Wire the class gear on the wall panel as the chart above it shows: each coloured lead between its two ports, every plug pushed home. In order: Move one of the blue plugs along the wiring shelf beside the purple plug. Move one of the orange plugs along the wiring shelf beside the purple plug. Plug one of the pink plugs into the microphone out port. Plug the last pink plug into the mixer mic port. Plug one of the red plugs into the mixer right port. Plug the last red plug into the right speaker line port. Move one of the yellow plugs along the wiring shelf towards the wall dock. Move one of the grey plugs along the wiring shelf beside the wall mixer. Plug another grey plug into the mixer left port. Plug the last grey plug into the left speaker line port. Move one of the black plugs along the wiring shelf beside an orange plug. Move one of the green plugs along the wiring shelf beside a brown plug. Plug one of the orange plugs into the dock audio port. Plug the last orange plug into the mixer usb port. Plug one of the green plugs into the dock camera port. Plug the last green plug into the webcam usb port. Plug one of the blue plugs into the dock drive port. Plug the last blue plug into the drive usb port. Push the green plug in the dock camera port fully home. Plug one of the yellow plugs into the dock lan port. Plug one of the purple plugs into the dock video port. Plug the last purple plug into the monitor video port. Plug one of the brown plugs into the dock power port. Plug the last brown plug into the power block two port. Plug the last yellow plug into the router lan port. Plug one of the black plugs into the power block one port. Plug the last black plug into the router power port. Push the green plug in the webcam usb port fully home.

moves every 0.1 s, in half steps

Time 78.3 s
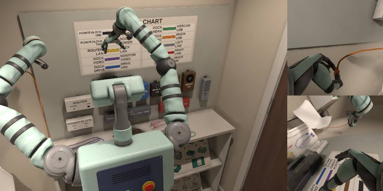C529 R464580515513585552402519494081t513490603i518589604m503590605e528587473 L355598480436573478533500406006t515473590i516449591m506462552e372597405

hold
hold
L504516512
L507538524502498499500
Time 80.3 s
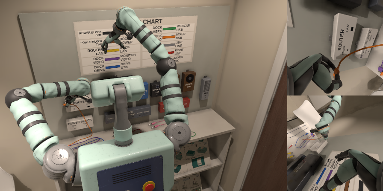C529 R464580515513585552402518494081t513490603i518589604m503590605e528587473 L397655497441578480532500405005t514473591i515449591m506462552e380605429

L530572477502500496500
L523572470502498496500
L517572464
L514572464499498496500
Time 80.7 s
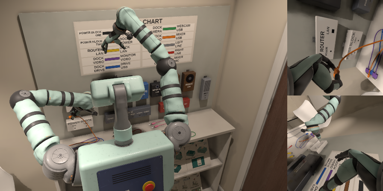C529 R464580515513585552402518494081t513490603i518589604m503590605e528587473 L402672491442579481533501406005t514473591i515449591m506462552e381609432

L508574463502498496500
L501574463503498498500t503480488i504517488
L489572466503498498500t503480487i504518487
L476570468504500499500i504517488
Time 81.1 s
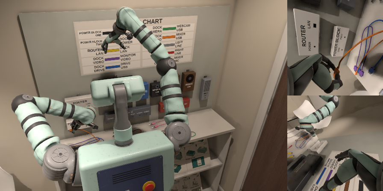C529 R465580515513585551402518494081t513490603i518589604m503590605e528587473 L402689483444581481534502406005t514473591i515449591m506462552e379616434

L466568468507500500500t502484491i503514491m500500499
L462568470507500500500t501489494i502510494
L459566472507502500500t501490495i502509495
L457566473508502502500
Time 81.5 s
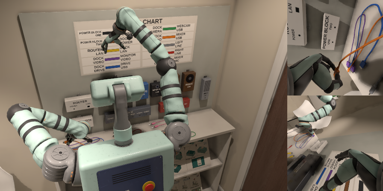C529 R464580515513585552402518494081t513490603i518589604m503590605e528587473 L393705477444582486534507406005t514473591i516449591m506462552e372626432

L456566475m500500501
L456564479504500499500t501488494i501511494
L457560483t501489494i501510494
L460554488t502487493i502512493
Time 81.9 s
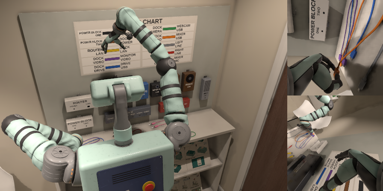C529 R464580515513585552402518494081t513490603i518589604m503590605e528587473 L383720473444582489534510406005t514473591i515449591m506462552e366637427

L469544490t502485492i503514492
L480532492t503483490i503515490e496516498
L487524495t503484491
L492518496t502488494i502511494m500500499
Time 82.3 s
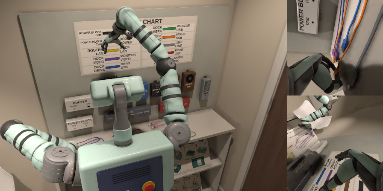C529 R464580515513585552402518494081t513490603i518589604m503590605e528587473 L378728472444582489534510406005t514473591i515449591m506462553e365642426

L498508497t501490495i502509495
hold
hold
hold
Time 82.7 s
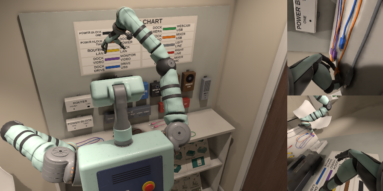C529 R464580515513585552402519494081t513490603i518589604m503590605e528587473 L377730472444582489534510406005t514473591i516449591m506462552e365643426

hold
hold
L500496500
hold
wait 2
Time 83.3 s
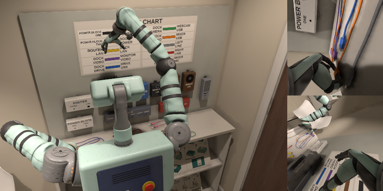C529 R464580515513585552402519494081t513490603i518589604m503590605e528587473 L377730472444582489534510406005t514473591i516449591m506462552e365642426

Lt500495498i500505498
Lt500500501i500501500
Lt500501500i500499500
Lt500502500i500498500
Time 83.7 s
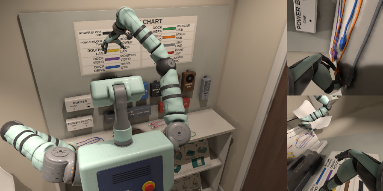C529 R464580515513585552402519494081t513490603i518589604m503590605e528587473 L377730472444582489534510406007t514475591i515448592m506462552e365642426

Lt500502499i500497499
Lt500503500i500497500
Lt500504500i500495500m500501504
Lt500503500i499496501m500501505
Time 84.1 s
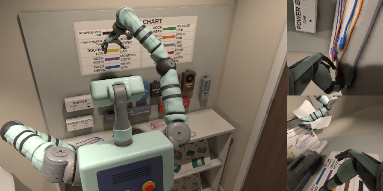C529 R464580515513585552402519494081t513490603i518589604m503590605e528587473 L377730472444582489534510406012t514478591i515444591m506463553e365642426

Lm500502507
Li499499500m500501506
Lm500500505
Lm500499504
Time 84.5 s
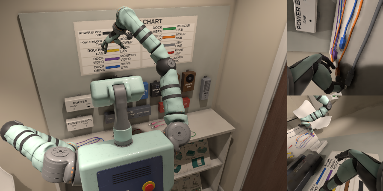C529 R464580515513585552402519494081t513490603i518589604m503590605e528587473 L377730472444582489534510406013t514479591i514442592m506464560e365642426

L502488499
L502472499
L502454499
L503436498
